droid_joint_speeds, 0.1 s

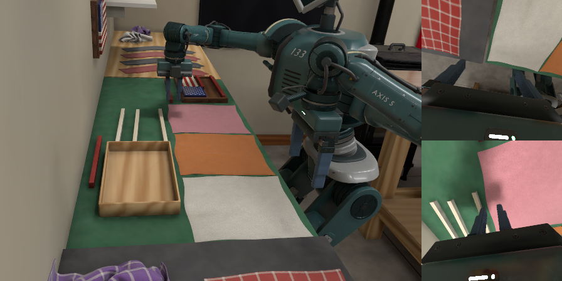R joints 81 54 -73 114 -91 101 -32, 415 -229 75, 0 -1 -100, -100 -2 0, 23. L joints 101 108 -69 132 110 -115 28, 219 420 172, 0 0 -100, 0 -100 0, 110. Torso joints 319. Base. Camera 538 1061 535, -18 -89 -43, -98 16 8

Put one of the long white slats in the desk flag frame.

[0.06, -0.60, -0.05, -0.38, -0.08, 0.05, 0.21, 0.77, 0.00, 0.00, 0.00, 0.00, 0.00, 0.00, 0.00, 0.00, 0.000, 0.000, 0.000, 0.00]
